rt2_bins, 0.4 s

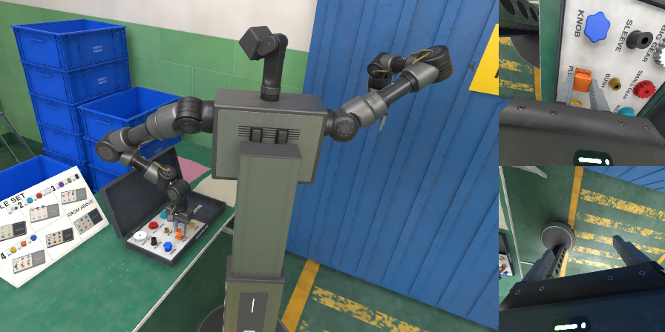R 374 -492 1299, 0 0 -100, -1 -100 0, 110. L 102 313 874, 0 0 -100, 45 89 0, 29. Base. Camera -997 122 1845, 87 -6 -50, -3 -100 8

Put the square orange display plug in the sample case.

0 128 128 128 128 128 128 0 128 128 123 128 128 128 255 128 128 128
